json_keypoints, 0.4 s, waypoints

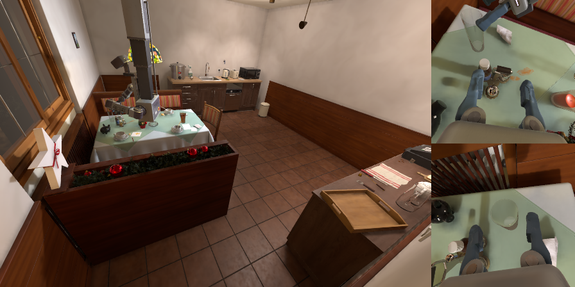R 558 -288 159, 61 40 -68, 55 -84 0, 72. L 424 -170 178, 33 -67 -66, -90 -44 0, 60. Base. Camera -593 1733 1028, -8 -84 -54, -100 4 9
{"right": {"points": [485.0, -336.9, 240.4, 532.9, -249.9, 158.8, 583.4, -326.8, 158.3]}, "left": {"points": [385.0, -89.7, 257.6, 388.4, -188.0, 178.1, 460.3, -152.9, 178.0]}, "base": [0.0, 0.0, 0.000]}

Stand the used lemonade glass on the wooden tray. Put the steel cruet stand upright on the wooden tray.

{"right": {"points": [488.0, -335.5, 237.1, 538.2, -249.3, 156.1, 587.3, -327.0, 156.0]}, "left": {"points": [384.9, -94.1, 255.1, 390.3, -192.9, 176.2, 461.6, -156.6, 176.3]}}
